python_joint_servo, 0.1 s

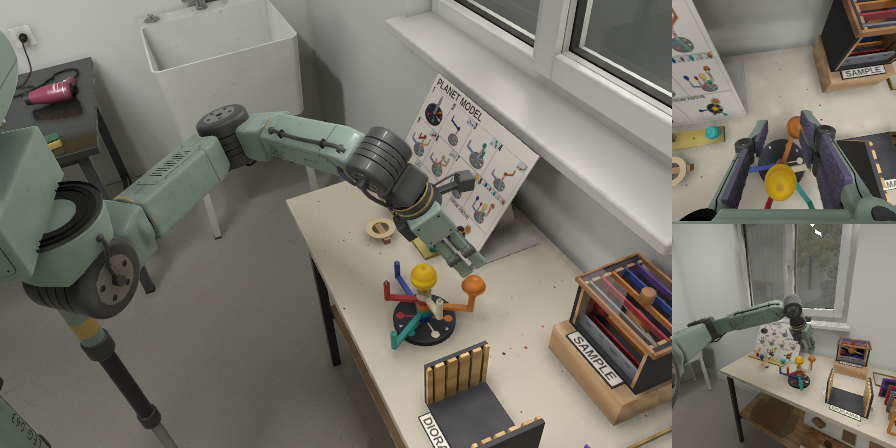R joints -60 86 76 119 -67 -87 123, 772 12 159, 51 0 -86, 0 -100 0, 40. Torso joints 527. Base. Camera 523 -578 801, 7 75 -66, 98 -19 -11
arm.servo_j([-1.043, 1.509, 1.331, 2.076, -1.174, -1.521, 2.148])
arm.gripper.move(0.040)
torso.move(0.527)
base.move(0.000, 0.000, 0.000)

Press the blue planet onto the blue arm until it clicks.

arm.servo_j([-1.140, 1.490, 1.323, 2.084, -1.180, -1.518, 2.195])
arm.gripper.move(0.038)
